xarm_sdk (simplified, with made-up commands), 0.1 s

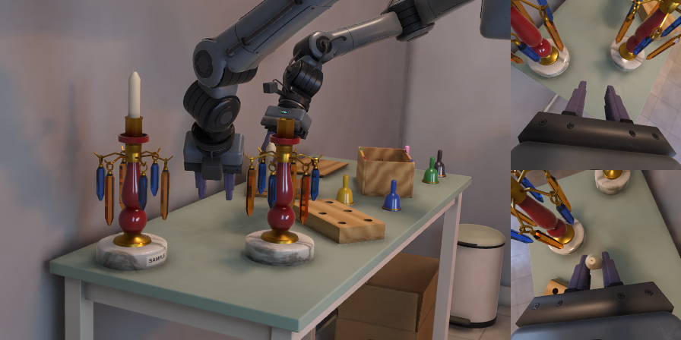R 502 -72 158, 16 57 -81, 96 -26 0, 24. L 493 290 176, 16 -58 -80, -97 -26 0, 36. Base. Camera 21 1584 518, 29 -93 -22, -95 -31 4
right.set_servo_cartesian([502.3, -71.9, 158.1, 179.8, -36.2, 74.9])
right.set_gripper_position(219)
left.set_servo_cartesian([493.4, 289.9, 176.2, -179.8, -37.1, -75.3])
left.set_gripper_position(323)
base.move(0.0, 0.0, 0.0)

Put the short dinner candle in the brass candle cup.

right.set_servo_cartesian([487.9, -51.7, 205.0, 180.0, -36.2, 74.9])
right.set_gripper_position(142)
left.set_servo_cartesian([493.3, 290.2, 176.5, -179.8, -37.1, -75.3])
base.move(0.0, 0.2, 0.0)
